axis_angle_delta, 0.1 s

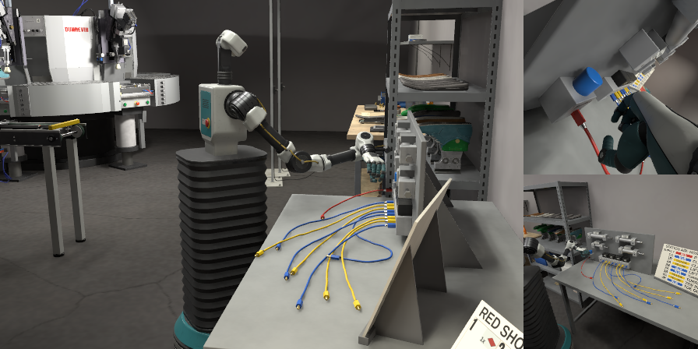R 475 -492 96, -23 -30 -93, -13 -93 34, 13, tips 17 27 106, 17 67 108, 7 44 74, -10 40 66, -22 39 60. Base. Camera -874 -2317 651, 40 89 -22, 91 -42 -1

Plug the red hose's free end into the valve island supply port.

position: -1.9 -0.2 0.1; rotation: -0.05 0.58 0.82 9.8; gripper: 1.4; thumb: 0.0 0.0 0.0; index: 0.0 0.0 0.0; middle: 0.0 0.0 -0.1; ring: 0.0 0.0 0.0; little: 0.0 0.0 0.0
